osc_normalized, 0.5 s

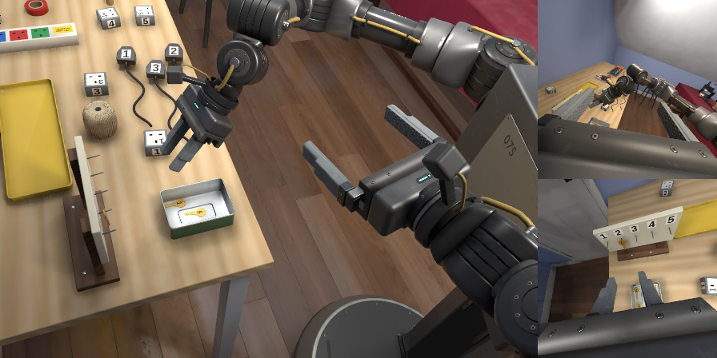R 642 -156 233, 54 36 -76, 43 -90 -12, 38. L 409 19 504, 48 -87 -14, -87 -49 9, 110. Camera 573 389 890, -12 -61 -79, -99 3 13

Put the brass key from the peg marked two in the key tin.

[0.398, 0.276, -0.283, -0.253, 0.211, -0.116, 0.36, 0.001, 0.002, 0.000, 0.000, 0.000, 0.000, -1.00]
